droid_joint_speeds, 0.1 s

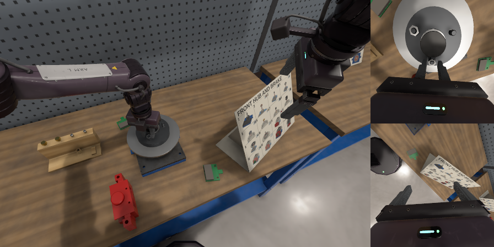R joints 155 52 -123 120 -82 27 -107, 443 -235 454, 29 0 -96, 94 -19 28, 110. L joints 98 25 -118 82 -67 11 -42, 542 147 151, 0 0 -100, -16 -99 0, 27. Torso joints 859. Base. Head 0 50. Camera 133 -1 715, 64 0 -77, 0 -100 0

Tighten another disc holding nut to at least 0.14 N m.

[0.00, 0.00, 0.00, 0.00, 0.00, 0.00, 0.00, 0.00, -0.24, 0.10, 0.38, -0.06, -0.25, -0.23, 1.80, 0.75, 0.000, 0.000, 0.000, 0.00, 0.00, 0.00]
